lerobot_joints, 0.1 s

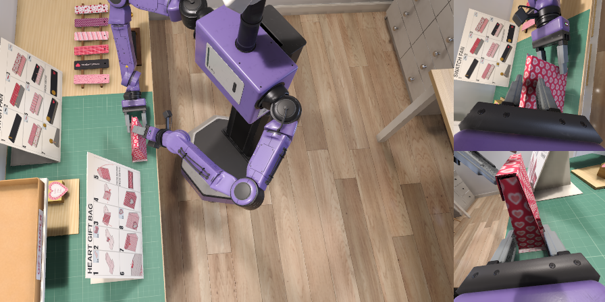R joints 80 62 41 108 74 -32 3, 422 -163 39, 46 79 -41, 86 -50 0, 55. L joints 76 31 72 113 16 27 -21, 434 -105 145, 32 -78 -54, -53 32 -78, 30. Torso joints 826. Base. Camera 674 524 1638, -29 -23 -93, -78 62 9
{"right_j1.pos": 80.5, "right_j2.pos": 62.1, "right_j3.pos": 40.5, "right_j4.pos": 108.0, "right_j5.pos": 73.6, "right_j6.pos": -31.8, "right_j7.pos": 2.8, "right_grip.pos": 59, "left_j1.pos": 76.0, "left_j2.pos": 30.9, "left_j3.pos": 72.2, "left_j4.pos": 112.6, "left_j5.pos": 15.6, "left_j6.pos": 26.6, "left_j7.pos": -20.7, "left_grip.pos": 32, "t1.pos": 826.3, "forward.pos": 0.0, "left.pos": 0.0, "turn_left.pos": 0.0}

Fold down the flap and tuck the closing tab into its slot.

{"right_j1.pos": 80.4, "right_j2.pos": 62.2, "right_j3.pos": 40.6, "right_j4.pos": 108.1, "right_j5.pos": 73.7, "right_j6.pos": -31.7, "right_j7.pos": 2.7, "right_grip.pos": 85, "left_j1.pos": 76.0, "left_j2.pos": 30.9, "left_j3.pos": 72.2, "left_j4.pos": 112.6, "left_j5.pos": 15.6, "left_j6.pos": 26.6, "left_j7.pos": -20.7, "left_grip.pos": 32, "t1.pos": 826.2, "forward.pos": 0.0, "left.pos": 0.0, "turn_left.pos": 0.0}
